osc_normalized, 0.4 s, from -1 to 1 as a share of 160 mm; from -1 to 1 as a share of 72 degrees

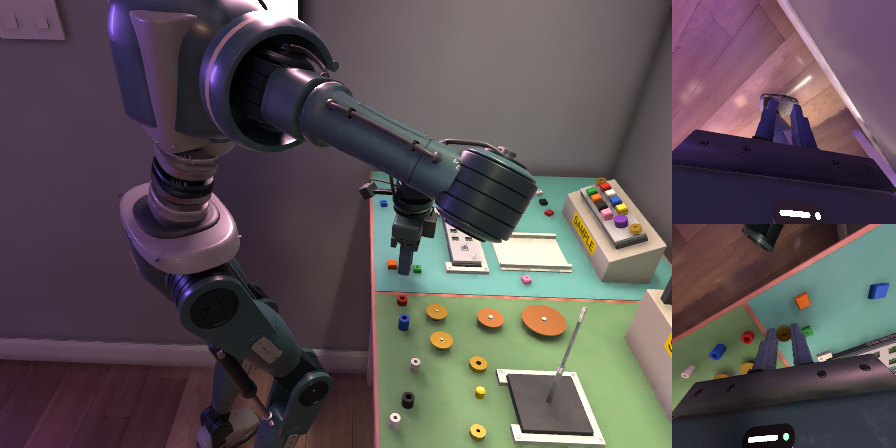R 271 -276 843, 0 0 -100, 76 65 0, 19. L -7 320 404, -2 -1 -100, 100 1 -3, 21. Base. Camera -250 -831 1454, 45 68 -57, 84 -54 1

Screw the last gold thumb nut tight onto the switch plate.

[0.517, -0.140, 0.106, 0.001, -0.001, 0.204, 0.83, 0.000, 0.000, 0.000, 0.000, 0.000, 0.000, 0.63, 0.000, 0.000, 0.000]
